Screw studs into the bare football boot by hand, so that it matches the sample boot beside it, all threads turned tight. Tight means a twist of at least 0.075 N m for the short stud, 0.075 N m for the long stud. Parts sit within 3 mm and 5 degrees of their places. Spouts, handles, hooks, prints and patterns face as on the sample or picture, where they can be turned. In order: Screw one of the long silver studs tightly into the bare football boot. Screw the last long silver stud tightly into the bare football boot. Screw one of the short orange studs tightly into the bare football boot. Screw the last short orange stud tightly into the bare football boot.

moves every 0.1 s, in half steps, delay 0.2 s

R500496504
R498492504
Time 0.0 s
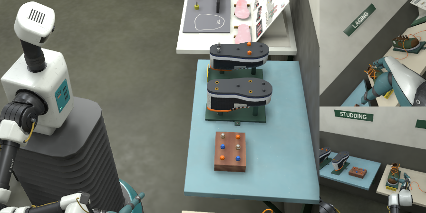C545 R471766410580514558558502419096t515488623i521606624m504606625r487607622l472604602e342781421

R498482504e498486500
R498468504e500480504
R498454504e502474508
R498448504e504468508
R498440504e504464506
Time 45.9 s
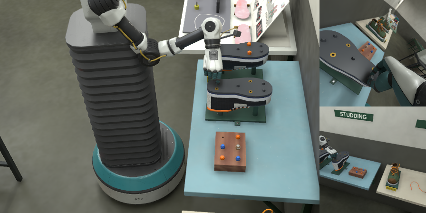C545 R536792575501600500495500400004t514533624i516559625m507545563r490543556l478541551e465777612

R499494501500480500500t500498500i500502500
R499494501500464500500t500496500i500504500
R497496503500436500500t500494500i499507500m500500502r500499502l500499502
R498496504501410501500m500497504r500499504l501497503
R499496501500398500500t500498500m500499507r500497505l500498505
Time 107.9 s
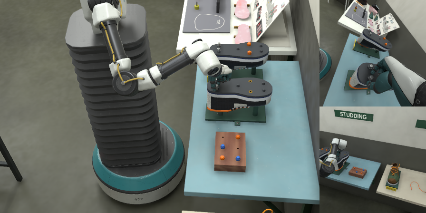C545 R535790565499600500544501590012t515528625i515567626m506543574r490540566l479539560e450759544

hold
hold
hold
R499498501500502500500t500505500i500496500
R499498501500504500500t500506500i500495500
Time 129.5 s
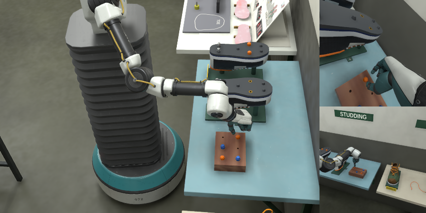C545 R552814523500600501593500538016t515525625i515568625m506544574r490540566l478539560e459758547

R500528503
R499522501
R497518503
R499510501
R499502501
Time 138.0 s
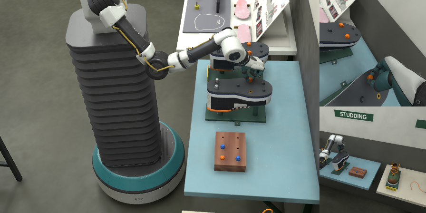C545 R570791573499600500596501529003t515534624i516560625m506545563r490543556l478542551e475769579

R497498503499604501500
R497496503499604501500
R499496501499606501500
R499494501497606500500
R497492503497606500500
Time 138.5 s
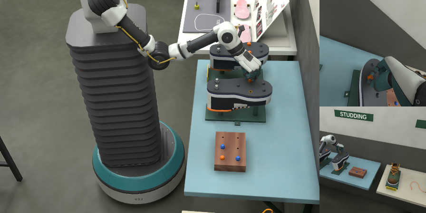C545 R570791573499600501580501439003t515535624i515560625m506545563r490543556l478542551e477771600

R497492503499604501500
R499490501499588501500
R499488501497570500500
R497488503499542499500
hold
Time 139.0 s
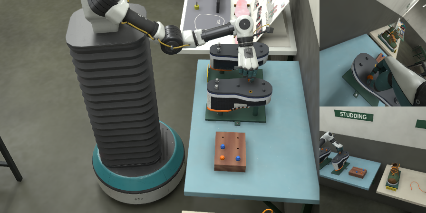C545 R570791573499600501500501400003t516534624i516560625m506545563r490543556l478542551e492758608

hold
hold
R499492501500496500500t501509497i502491497
R499504501501490501500t499494502i499506502
R499504501501478501500t498484502i498514502m500498503r500499504l501498502
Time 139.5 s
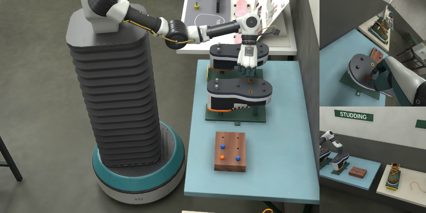C545 R570789573500600500481500402000t517541623i517554624m506545563r490543556l478542551e496753608

R497504503501462501500t498483502i498514502m500499503l500499503
R497504503500434500500t499485501m500499507r500498507l501498505
R497498503500408500500t500495500i500502500m500500505l500499504
R494496503500396500500t500501500r500501503
R496496501499394499500m500500502r500500502l500500502
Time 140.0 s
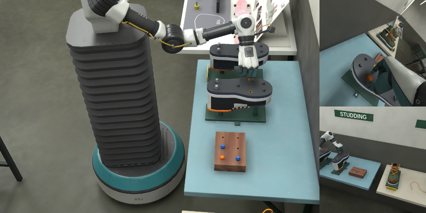C545 R571789573500600501511501401015t515525624i515568626m507544567r490541561l478540554e490760608

R499498501499394499500m500500502r500500502
R500498500500394500500m500500502r500499502l501500502
R500498500500394500500m500500502
R500498503501394499500m500500502
R498498504501394499500m500500502
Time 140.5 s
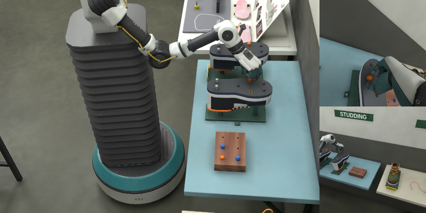C545 R570790573499600500588501452014t515526624i515568625m507543572r490541565l478540558e477771597

R497496503500394500500
R497496503501394501500
R499498501501394501500
R499498501501394501500
R499498501503398500500
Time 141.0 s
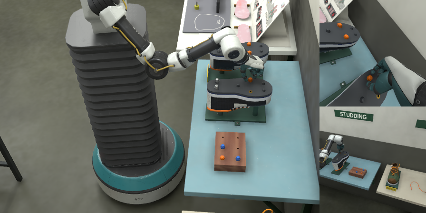C545 R570790573500600499589501545014t515526624i515568625m507543574r490540566l479540559e477767577

R497496503503410500500
R497498503500428500500
R497498503500438500500
R497498503500452500500
hold
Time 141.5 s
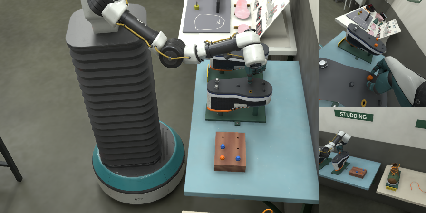C545 R571791573500600500526500597014t515526624i515568625m507543574r490540566l479540559e493749575

hold
hold
R496494501500500500500
hold
R497496503
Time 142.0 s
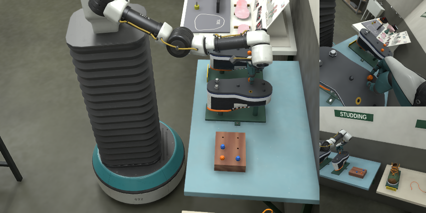C545 R571791573500600500505500600014t515526624i515568625m507543574r490540566l479540559e500741577

Rt500505500i500495500
R496496504499502499500
R496496504499506499500t500505500i500495500
R496496501500506500500t500504500i500494500
R499496501500510500500t500499500i500494500
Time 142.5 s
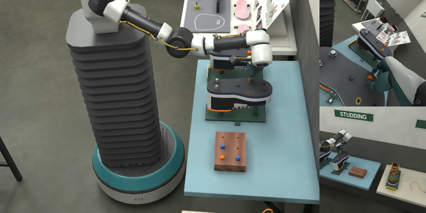C545 R571791573500600500505500600008t515530624i515563626m507543574r490540566l479540559e499741577

R497496503500514500500t500501500i500498500
R497498503500526500500t501507498i501493497m500500499
R497498500500542500500t501515496i502488495m500500497r500500497l500500498
R497496500500562500500t502519494i503484494
R496496501500580500500m500500497r500500497l501500497
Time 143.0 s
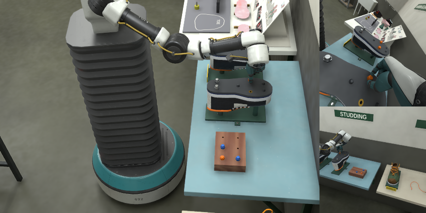C545 R571791573500600500522500598005t515532624i516559625m507543573r490540566l479540559e496746576

R497496503500594500500t503516494m500500497r500500497
R497496503500600500500i502483494m500500497l501501498
R497496503499604499500m500500497r500500497l500500498
R499496501499606499500
R499496501500606500500t503515495m500500497r500501497l500500498
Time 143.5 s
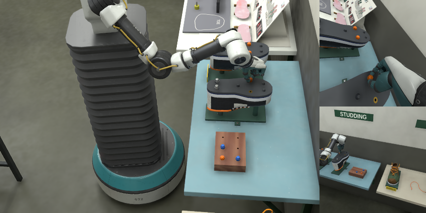C545 R570791573499600500585501553003t514534624i516560626m507544568r490540561l479540555e479764574

R499498501500606500500
R499498501499606501500m500500497r500501498l500501498
R497496503497606503500
R497496503497608503500
R497496503499608501500m500501499r500501499l500501499
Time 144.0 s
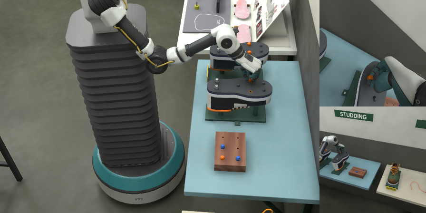C545 R570791573500600501592500460003t515533624i516559626m507544564r490541557l478541552e474772593

R497496503499608501500
R497496503499606501500
R497496503499600501500
R497496503499584501500
R497496503500564500500
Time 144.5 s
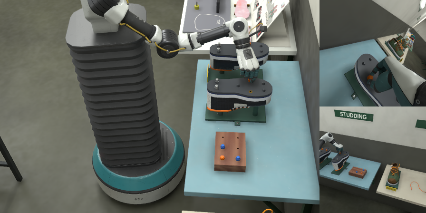C545 R570791573500600501519501402004t515533624i516559625m507545563r490542556l478542551e486764607

R497496503500534500500
hold
hold
R497494503500496500500t502514496i502486495r499501499
R497494503500490500500t501506498i501494498r500501500
